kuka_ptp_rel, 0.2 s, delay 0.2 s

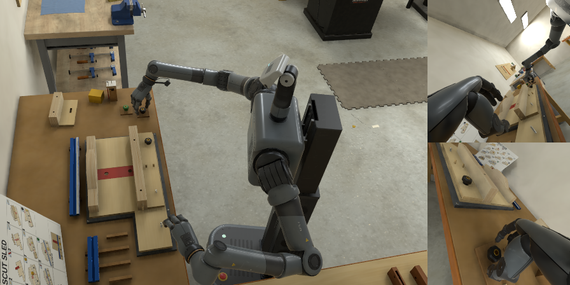R joints 30 55 -15 67 89 -69 -57, 623 -433 31, 3 3 -100, 64 77 4, 31, tips 17 14 123, 27 79 125, 6 44 75, -13 40 66. L joints -33 41 45 128 128 -73 -58, 369 342 207, 37 -55 -75, -43 61 -67, 42, tips 16 -18 124, 26 -76 125, 6 -76 125, -15 -75 121. Torso joints 652. Base. Camera 315 1115 1454, -3 -69 -72, -100 -4 8

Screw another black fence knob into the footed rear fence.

R: GRIP(10.1)
R: SET_thumb({thumb_x 0.0, thumb_y 3.7, thumb_z 0.1})
R: SET_index({index_x -0.5, index_y -4.8, index_z 0.1})
L: GRIP(41.9)
